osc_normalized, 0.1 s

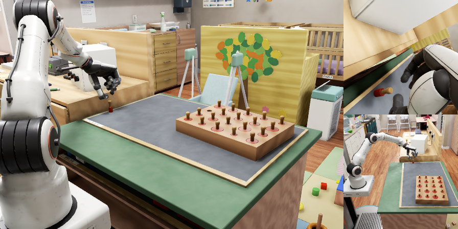R 655 475 85, 19 -30 -93, 93 36 8, 17, tips 25 40 155, 24 94 156, 9 61 105, -14 57 94, -30 56 84. Base. Camera -171 -627 494, 70 62 -35, 65 -76 -3

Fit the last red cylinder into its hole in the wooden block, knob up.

[0.000, 0.000, -0.008, 0.000, 0.000, 0.000, 0.75, 0.000, 0.000, 0.000, 0.000, 0.000, 0.000, 0.000, 0.000, 0.000, 0.000, 0.000, 0.000, 0.000, 0.000, 0.000, 0.000, 0.000, 0.000]
